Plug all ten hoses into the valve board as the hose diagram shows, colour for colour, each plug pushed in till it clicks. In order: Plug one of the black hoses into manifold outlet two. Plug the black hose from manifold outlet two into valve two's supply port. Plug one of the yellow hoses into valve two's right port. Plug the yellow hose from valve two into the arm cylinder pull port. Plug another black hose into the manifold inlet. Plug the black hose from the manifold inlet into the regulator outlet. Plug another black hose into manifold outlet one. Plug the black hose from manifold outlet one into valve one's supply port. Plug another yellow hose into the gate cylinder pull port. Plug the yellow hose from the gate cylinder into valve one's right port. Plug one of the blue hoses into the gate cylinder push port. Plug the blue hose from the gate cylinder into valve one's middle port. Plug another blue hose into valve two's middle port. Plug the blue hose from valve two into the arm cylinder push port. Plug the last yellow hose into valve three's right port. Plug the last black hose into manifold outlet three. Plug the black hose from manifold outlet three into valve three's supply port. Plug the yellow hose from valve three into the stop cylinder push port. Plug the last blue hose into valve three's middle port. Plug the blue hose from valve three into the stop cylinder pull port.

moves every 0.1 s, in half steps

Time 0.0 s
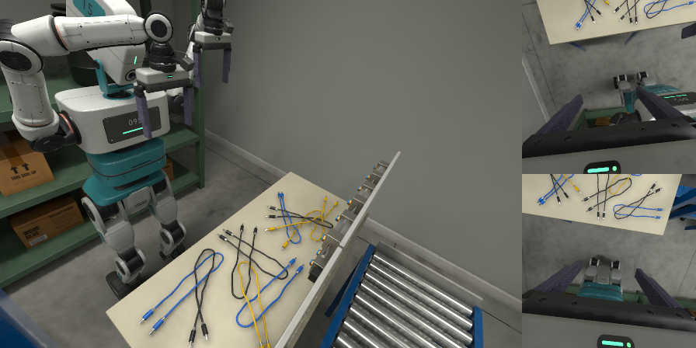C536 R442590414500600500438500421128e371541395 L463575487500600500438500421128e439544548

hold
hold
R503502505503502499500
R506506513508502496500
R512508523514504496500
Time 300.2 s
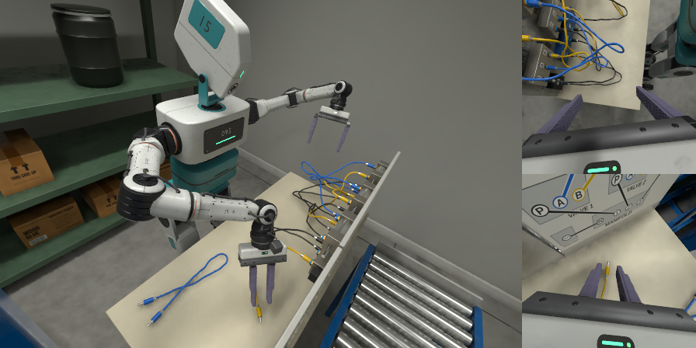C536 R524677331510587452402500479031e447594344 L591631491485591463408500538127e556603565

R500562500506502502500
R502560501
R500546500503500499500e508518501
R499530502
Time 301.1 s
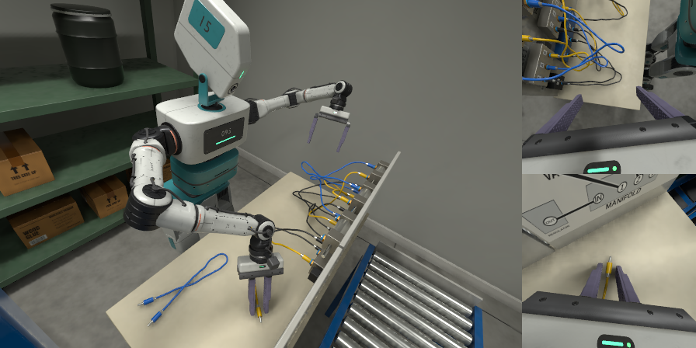C536 R524690331509589455402500480031e450601344 L591631490485591463408500538127e556604565

hold
hold
hold
hold
R499498502
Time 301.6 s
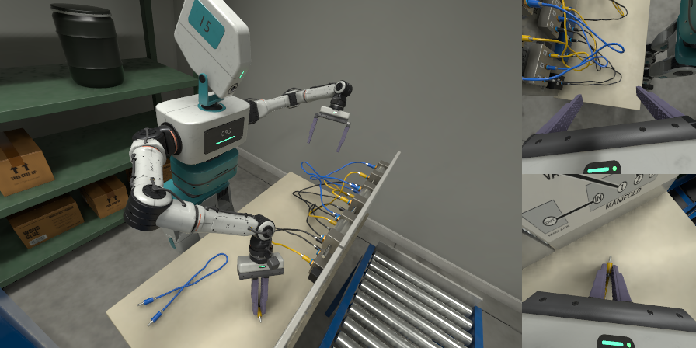C536 R524690331509589455402500480012e450601344 L591631490485591463408500538127e556604565

R498490506
R496476511
R495456522
R495442528
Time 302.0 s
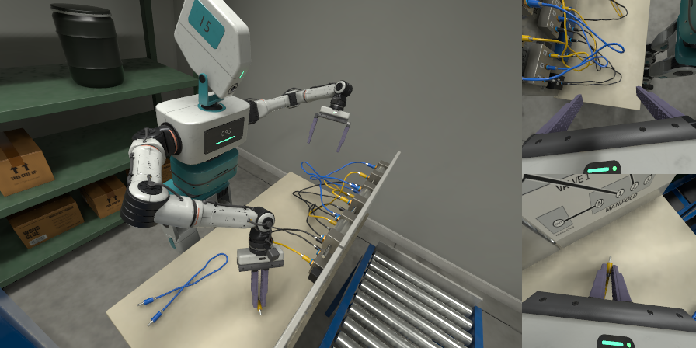C536 R523683335510589455402500480012e449599344 L591631490485591463408500538127e556604565

R497450524
R497470516
R499486508
hold
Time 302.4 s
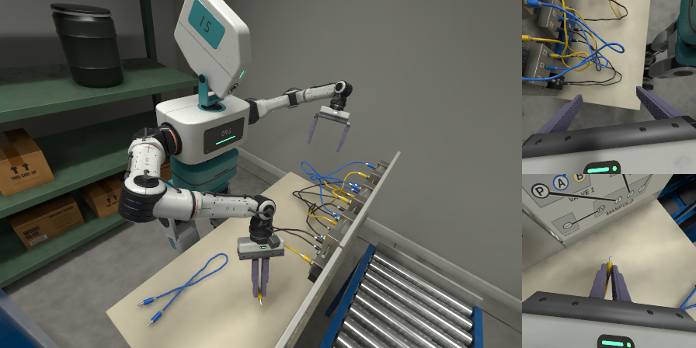C536 R522677338509589455402500480012e448595344 L591631490485591463408500538127e556604565

hold
hold
R499492504e501490503
R499480510e503480505
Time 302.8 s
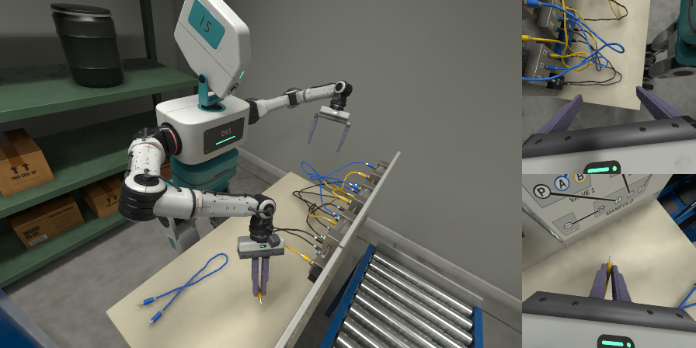C536 R522676339509589455402500480012e448594345 L591631490485591463408500538127e556604565

R497456522e497476503
R497434537500498500500e494470504
R505422550500490500500e503460511
R518422562499482502500
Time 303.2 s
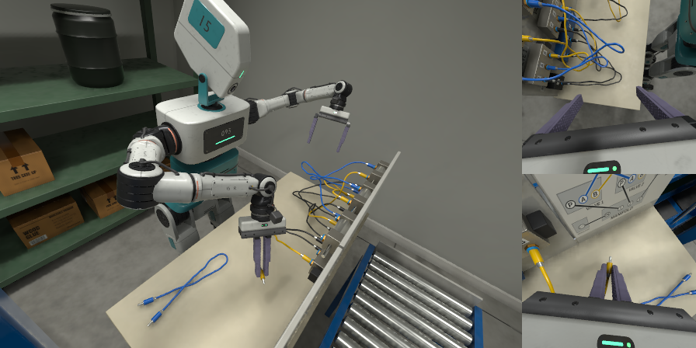C536 R523661348512589455403500474012e448587346 L591630490485591463408500538127e556603565

R528424570499478502500
R536426572500474500500
R544428573500470500500
R549432570500468500500e530462531
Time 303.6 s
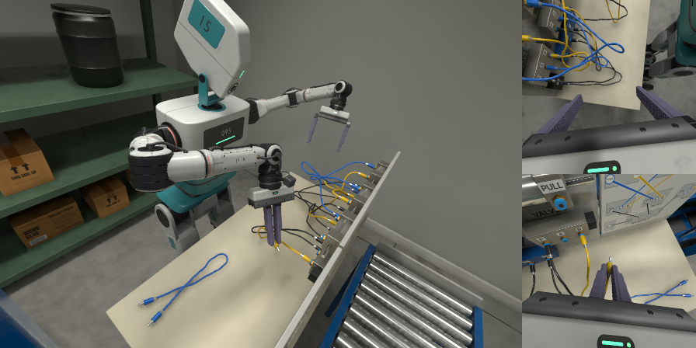C536 R531645364521588458411500455012e453580351 L591631490485591463408500538127e556603565

R556434568498468499500
R563434566499468497500
R568436564501466498500
R572440559501466498500
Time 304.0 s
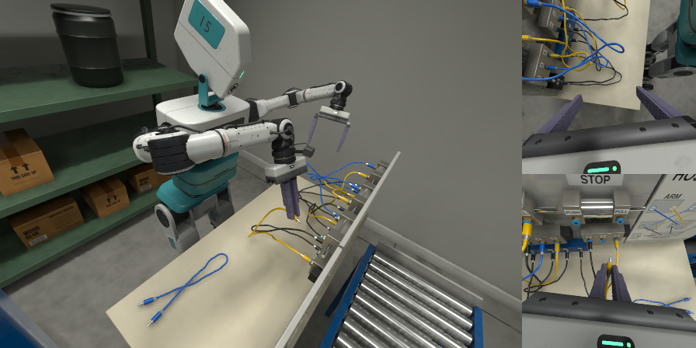C536 R545630378531588464425500434012e461573358 L591631490485591463408500538127e556604565

R573450548499470497500e539484536
R576464533499474497500e538492533
R572486504499482497500e534506524
R563504480501490498500
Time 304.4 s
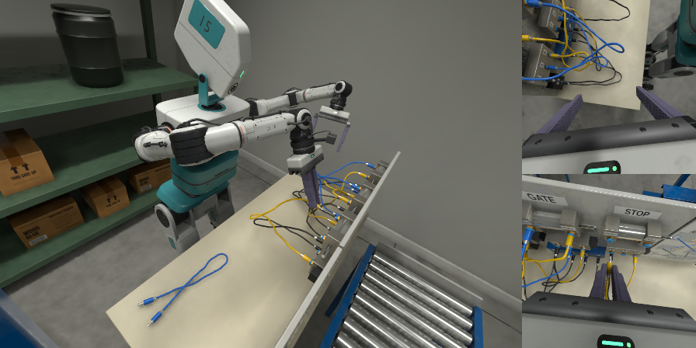C536 R561624383537588469437499422012e470572366 L591631491485591463408500538127e556603565

R543510476
R525508481
R517504487499500497500
R514502488
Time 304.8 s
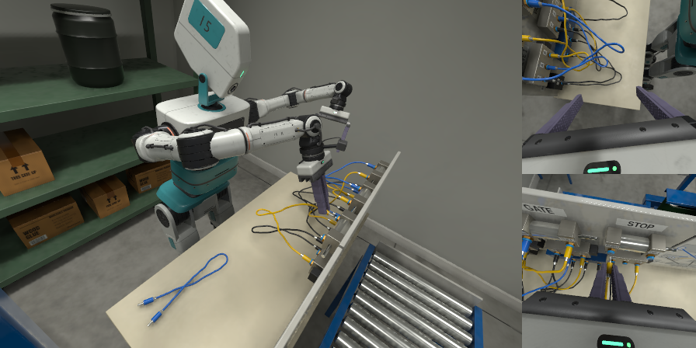C536 R567626379538587470438500421012e473575367 L591631491485591463408500538127e556603565

R514500488
R514500488
R514500488
R513500485
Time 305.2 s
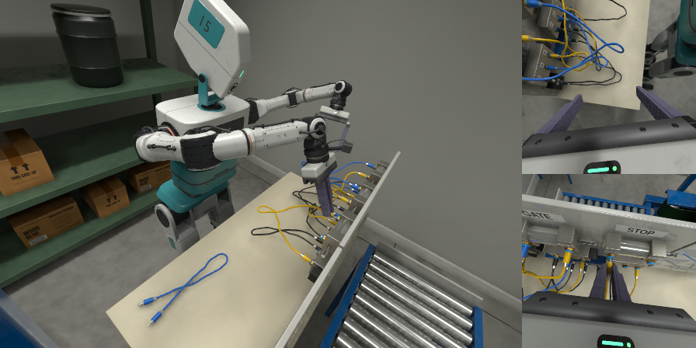C536 R569626377538588470438500421012e475576368 L590630491485591463408500538127e556603565

R512500487
hold
hold
hold
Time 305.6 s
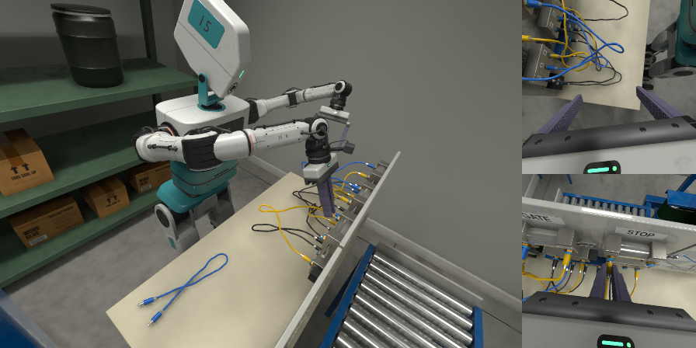C536 R570626377538588470438500421012e476576368 L590630491485591463408500538127e556603565

hold
hold
hold
R512502487
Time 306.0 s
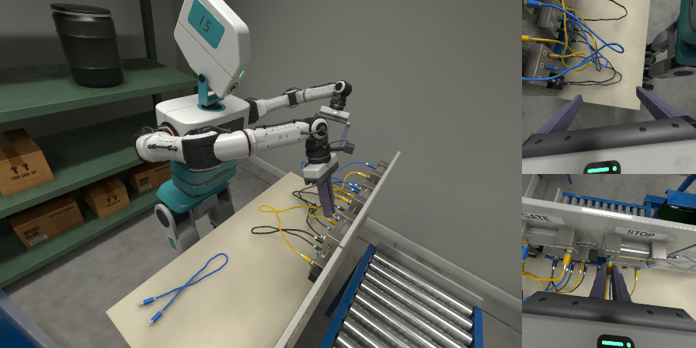C536 R570626377538588470438500421012e476576368 L590630491485591463408500538127e556603565

R518502483
R521504481496500494500
R523504480493500489500
R518504485
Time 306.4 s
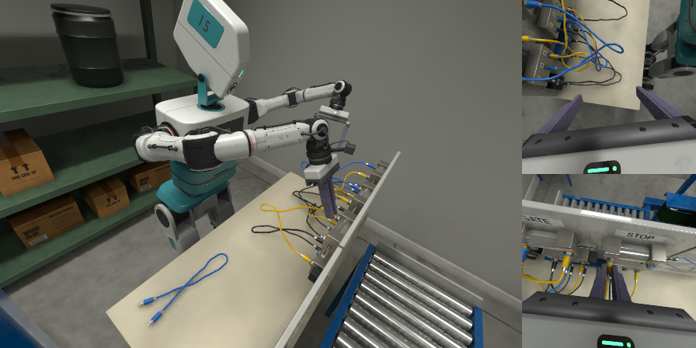C536 R571626376539587469438500421012e476577369 L590630491485591462408500538127e556603565

R518504483
R518502483502502501500
R518500485506502506500
R514500488
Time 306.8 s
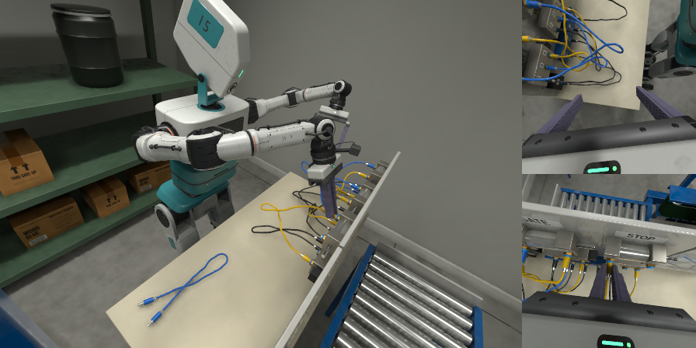C536 R571625376534590473438500422013e478577370 L590630491485591462408500538127e556603565

R509502490496500494500
hold
R509502490 L503502499
hold
hold
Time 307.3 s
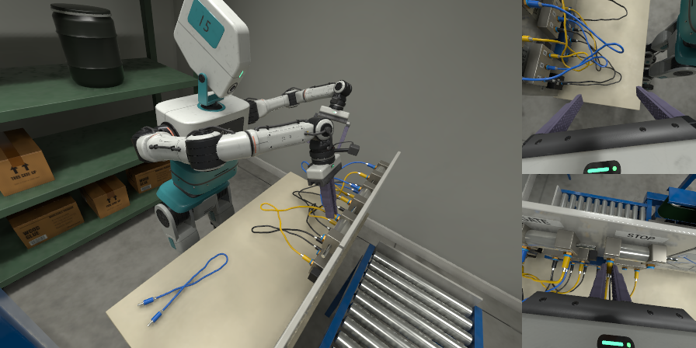C536 R571626376535589472438500421012e478577370 L590630491485591462408500538127e556603565

R504502495e492492498
R498502499497500495515
hold
hold
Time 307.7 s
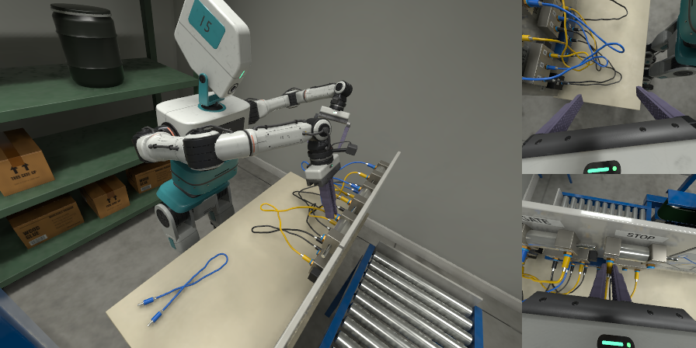C536 R571626376537588471438500421014e476576369 L591631491485591463408500538127e556604565

hold
hold
hold
R499498502
R497492503
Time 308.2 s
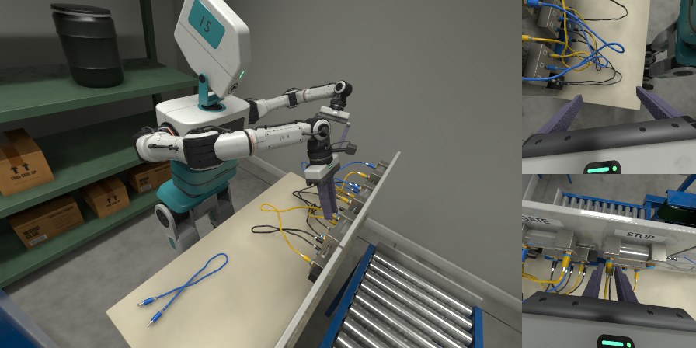C536 R571626376537588471438500421027e476576369 L591631491485591463408500538127e556603565

R491480508
R479462514
R464448520500504500500
R442456517500508500500
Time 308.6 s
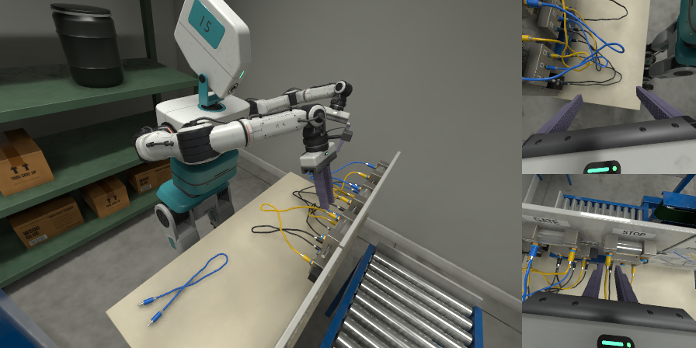C536 R565617379537588470437500423027e473572369 L591631491485591463408500538127e556603565

R424476509499514502507
R409502494500522500500e448480471
R403524482500528500500e442488465
R403536469500532500500e443498463
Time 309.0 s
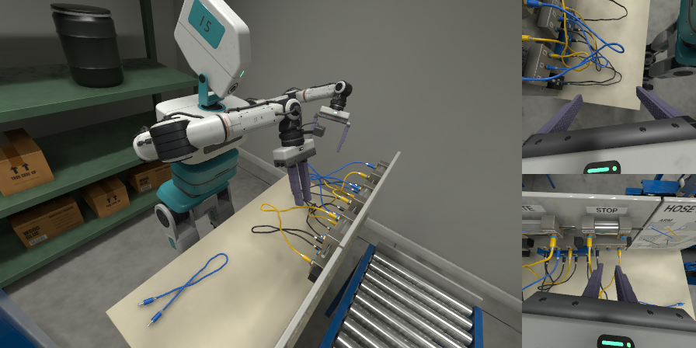C536 R545618377532587463424501435031e462568362 L591631491484591462408500538127e556603565

R406542458499534502500e446506464
R408544452499534502500e448510466
R410546448499534502500e447512468
R410544448499536502500
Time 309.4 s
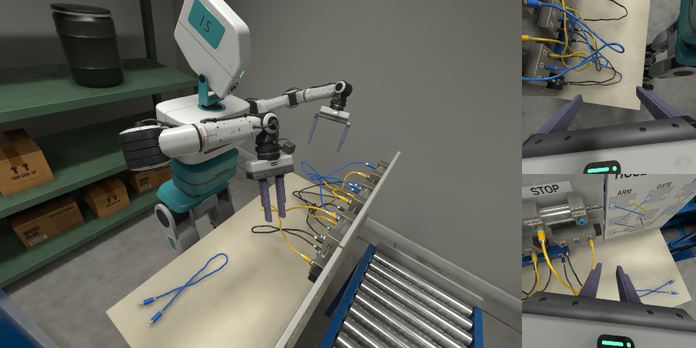C536 R525628366522587455410500456034e450570355 L591631491484591462408500538127e556603565

R411546449499536502500
R413548451499534502500
R413548451499534502500
R413548451497534501500e445522480
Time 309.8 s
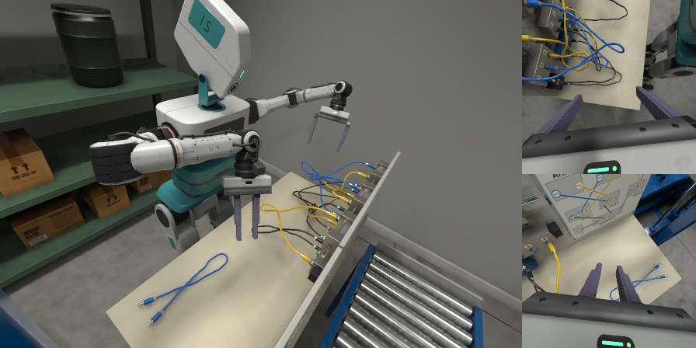C536 R506638355510586451402500481034e438575348 L591631491484591463408500538127e556603565

R413548451497534501500e443524482
R415546452497534501500e443530482
R414550454499534502500e442534484
R414552454497534501500e441534487
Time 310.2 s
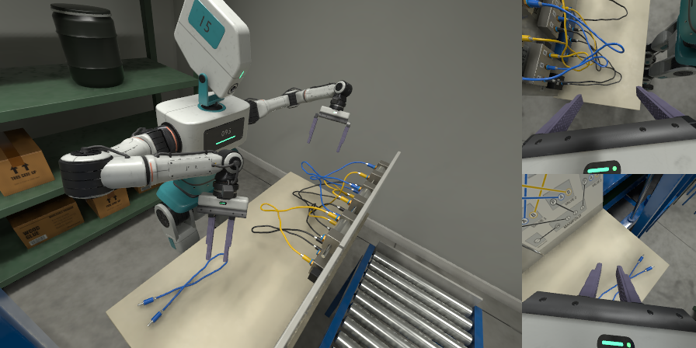C536 R487649344497586449400500507034e425582344 L591631491484591463408500538127e556604565

R414550454497532501500
R416550454497532501500
R416552454497534501500
R416554454497532501500
